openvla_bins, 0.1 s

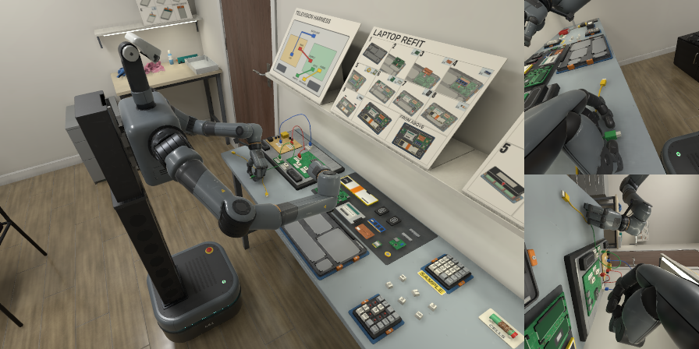R 246 3 1203, 53 11 84, -66 -57 49, 0, tips 13 47 105, 24 46 107, 6 44 75, -13 40 67. L -44 18 1398, -27 85 45, -61 -51 60, 8, tips 17 -29 107, 25 -63 109, 6 -44 75, -13 -40 67. Base. Camera 877, -6 -78 -62

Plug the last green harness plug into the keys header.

128 128 128 128 128 128 0 128 128 128 128 128 128 128 128 128 128 128 128 128 129 129 128 128 128 21 128 128 128 128 128 128 128 128 128 128 128 128 128 128 128
